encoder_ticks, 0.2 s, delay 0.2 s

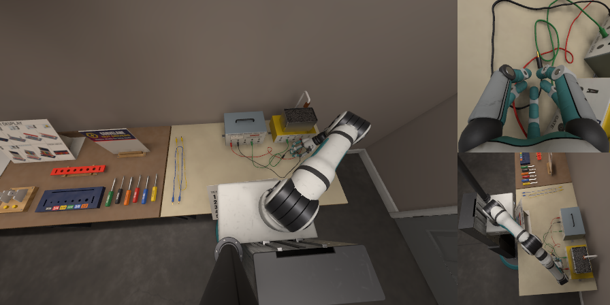R joints 48 82 63 -158 -73 128, 451 -299 849, -11 65 -75, 97 -8 -21, 25, tips 0 -20 147, 20 -6 146, 12 16 147, -12 17 147, -20 -6 146. Torso joints 866. Base. Camera 5 178 1792, 45 -3 -89, -7 -100 0
2593,2978,2761,250,1214,3499,25,0,-20,147,20,-6,146,12,16,147,-12,17,147,-20,-6,146,866,0,0,2048

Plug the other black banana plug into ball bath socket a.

2543,2993,2785,263,1235,3481,25,0,-20,147,19,-6,146,12,16,147,-13,17,147,-20,-6,146,866,0,0,2048
